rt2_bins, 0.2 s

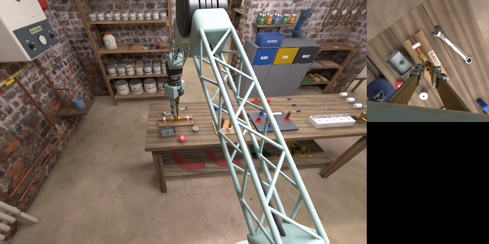R 930 180 101, 0 0 -100, 78 -63 0, 18. Camera 62 203 815, 73 -7 -68, -9 -100 0

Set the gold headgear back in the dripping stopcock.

0 128 128 128 128 128 67 255
